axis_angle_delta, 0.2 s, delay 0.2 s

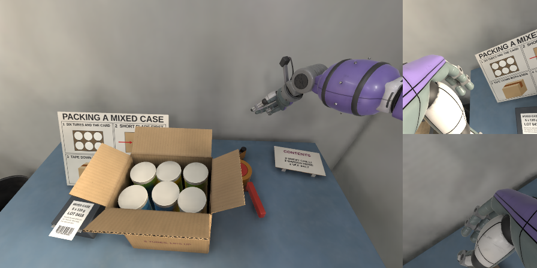R 574 -468 274, 46 60 -65, 32 -80 -51, 21, tips 15 29 124, 24 65 126, 6 64 125, -10 40 66. L 507 278 482, 0 0 -100, -99 13 0, 72, tips 15 -3 125, 24 -91 126, 6 -90 125, -10 -40 66. Base. Head -25 42. Camera 129 -35 675, 67 -31 -67, -42 -91 0

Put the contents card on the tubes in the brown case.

right position: 0.8 -0.3 -2.4; rotation: 0.66 -0.03 -0.75 18.1; gripper: 2.1; thumb: 0.0 0.0 0.0; index: 0.0 0.0 0.0; middle: 0.0 0.0 0.0; ring: 0.0 0.0 0.0
left position: 0.0 0.0 0.0; rotation: 0.99 0.13 -0.09 0.1; gripper: 7.2; thumb: 0.0 0.0 0.0; index: 0.0 0.0 0.0; middle: 0.0 0.0 0.0; ring: 0.0 0.0 0.0
base: 0.0 0.0 0.0
